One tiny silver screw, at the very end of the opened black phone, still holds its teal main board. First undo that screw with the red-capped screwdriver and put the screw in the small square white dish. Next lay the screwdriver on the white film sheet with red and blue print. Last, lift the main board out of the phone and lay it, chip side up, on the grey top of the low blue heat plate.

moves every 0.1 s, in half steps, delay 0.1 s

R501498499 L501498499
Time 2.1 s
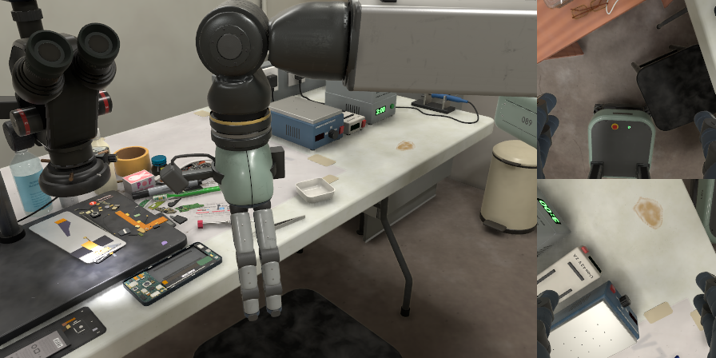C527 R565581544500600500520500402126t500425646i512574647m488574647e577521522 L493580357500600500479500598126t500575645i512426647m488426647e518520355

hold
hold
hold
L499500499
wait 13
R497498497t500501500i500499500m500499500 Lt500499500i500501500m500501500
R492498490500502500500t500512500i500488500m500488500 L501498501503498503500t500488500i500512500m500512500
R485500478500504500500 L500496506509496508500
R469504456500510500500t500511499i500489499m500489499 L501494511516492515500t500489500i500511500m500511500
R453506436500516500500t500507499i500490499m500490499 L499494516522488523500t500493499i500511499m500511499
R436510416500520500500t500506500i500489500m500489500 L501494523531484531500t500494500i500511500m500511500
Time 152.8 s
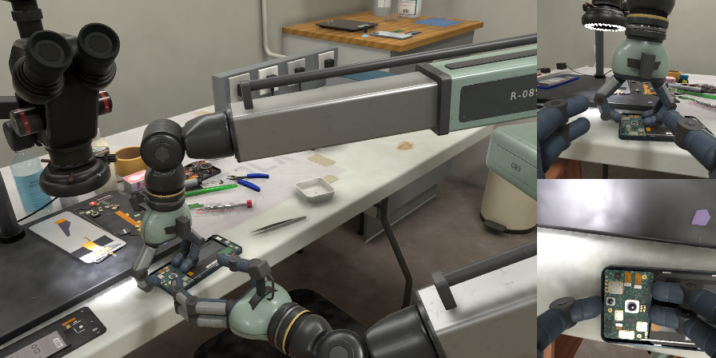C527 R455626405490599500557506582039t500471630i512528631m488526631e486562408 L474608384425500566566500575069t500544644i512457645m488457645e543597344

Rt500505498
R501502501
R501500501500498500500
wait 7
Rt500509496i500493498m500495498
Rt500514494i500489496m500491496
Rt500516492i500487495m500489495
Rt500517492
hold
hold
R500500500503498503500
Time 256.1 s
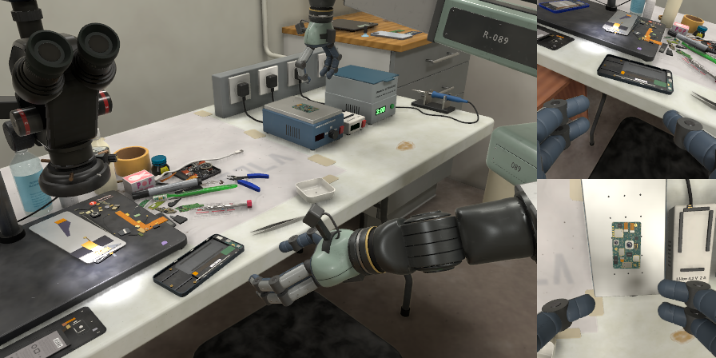C527 R530583549495600505574500567054t500464633i512535635m488536635e549526527 L500608389425547546545487588070t500544644i512457645m488457645e570572357

L438510539
L418512552
L404514562
L397516566
L393516568
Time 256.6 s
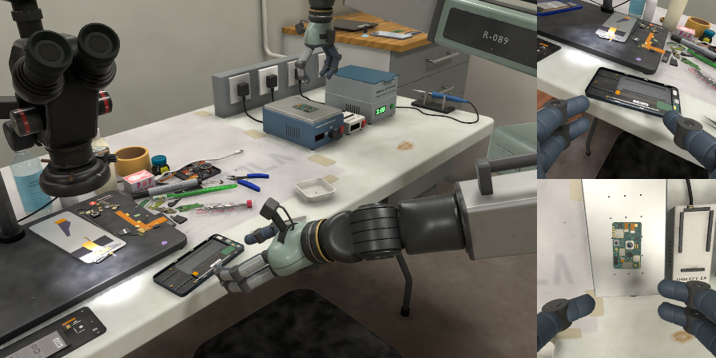C527 R530583549495600505574500567054t500464633i512535635m488536635e549526527 L483611400425547546545487588070t500544644i512457645m488457645e555575365

L393516568
L400516563
L427520545
L457524523
L482526505
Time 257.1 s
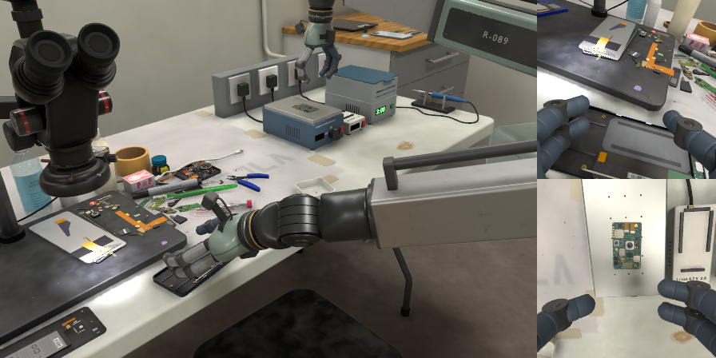C527 R530583549495600505574500567054t500464633i512535635m488536635e549526527 L462616413425547546545487588070t500544644i512457645m488457645e531581379

L491524498
L492514490
L491506486
L488500484
L486500482
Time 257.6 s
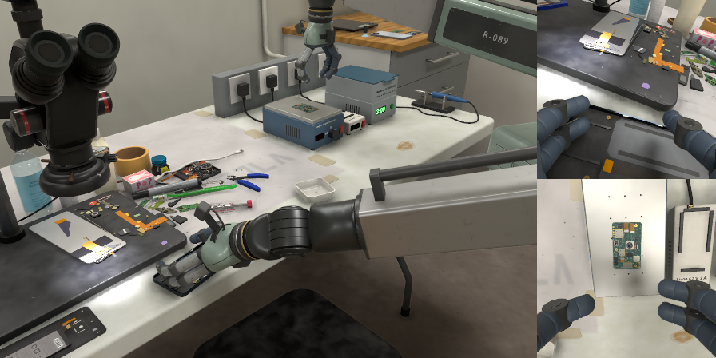C527 R530583549495600505574500567054t500464633i512535635m488536635e549526527 L460619412425547546545487588070t500544644i512457645m488457645e530583378

L481500483
L479500481
L478500483
L478500483m500497500
L478500486m500496500
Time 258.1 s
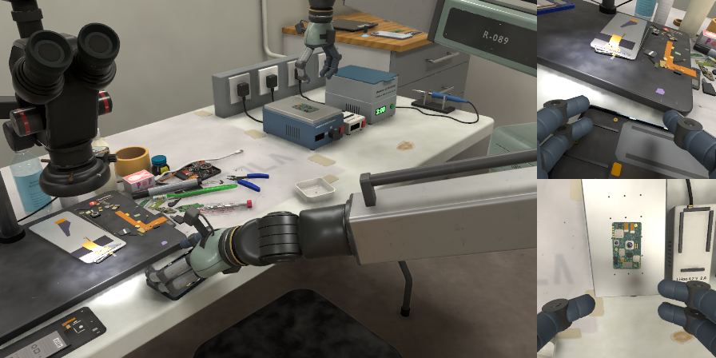C527 R530583549495600505574500567054t500464633i512535635m488536635e549526527 L456619409425547546545487588068t500544644i512457645m488460645e526584375

L482500487m500495500
L487500491m500494500
L491500492
Lm500493500
hold
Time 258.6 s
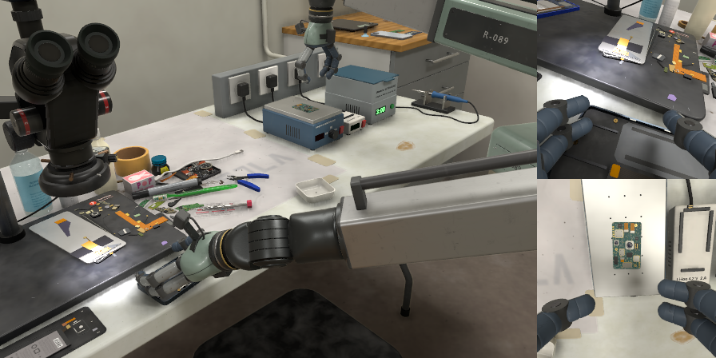C527 R530583549495600505574500567054t500464633i512535635m488536635e549526527 L453619407424547545545487588068t500544644i512457645m488459645e523584374

Lm500493500
Lm500493500
Lm500492500
L499498499
L499494499
L500488500
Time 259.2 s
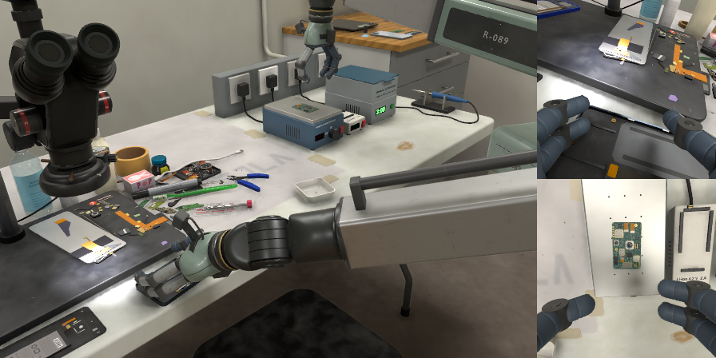C527 R530583549495600505574500567054t500464633i512535635m488536635e549526527 L453619407424547545545487588070t500544644i512457645m488457645e523584374

L504474501
L510462501
L528454493m500503500
L548454479m500505500
L574454462
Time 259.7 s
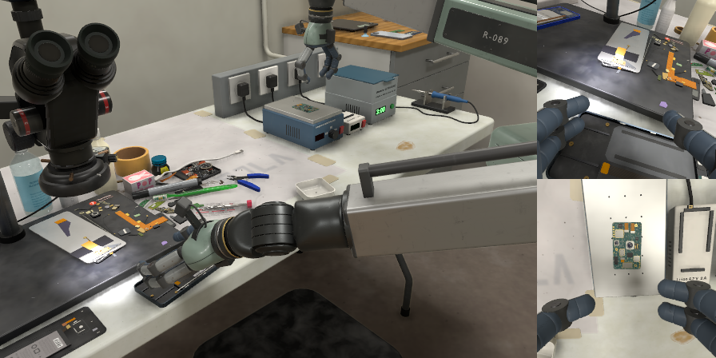C527 R530583549496600505574500567054t500464633i512535635m488536635e549526527 L456613406425547546545487588072t500544644i512457645m488453645e524579373

L594454447
L605456441
L606460439m500501500
L598464445
L584468452
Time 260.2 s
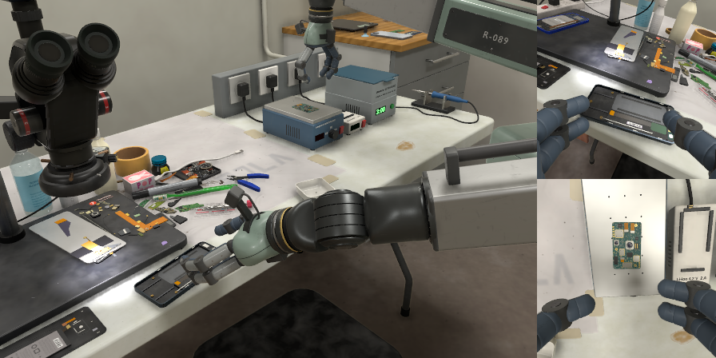C527 R530583549496600505574500567054t500464633i512535635m488536635e549526527 L477603395424547546545487588070t500544644i512457645m488456645e545570364

L559476464
L540484477
L519492488
L508496494
hold
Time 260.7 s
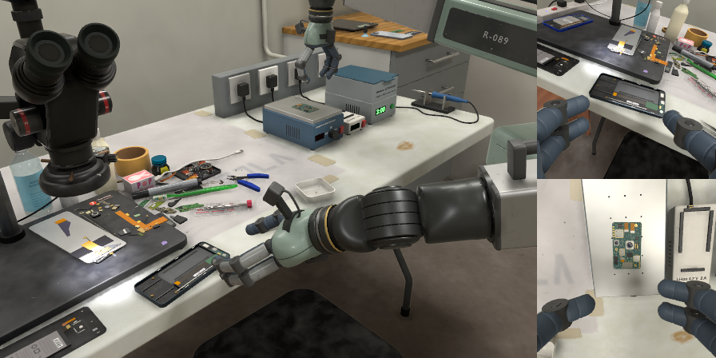C527 R530583549495600505574500567054t500464633i512535635m488536635e549526527 L488599389424547546545487588070t500544644i512457645m488457645e558566358

hold
hold
hold
hold
hold
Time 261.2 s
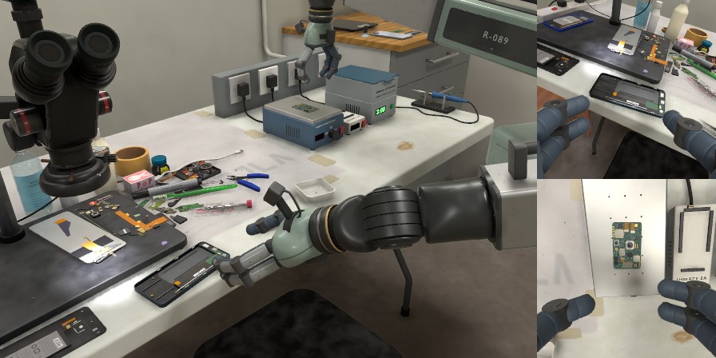C527 R530583549495600505574500567054t500464633i512535635m488536635e549526527 L488599389425547546545487588070t500544644i512457645m488457645e558566357

hold
hold
hold
hold
hold
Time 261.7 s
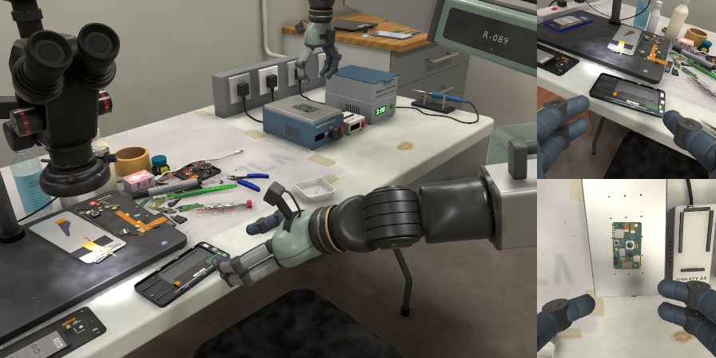C527 R530583549495600505574500567054t500464633i512535635m488536635e549526527 L488599389425547546545487588070t500544644i512457645m488457645e558566357

done
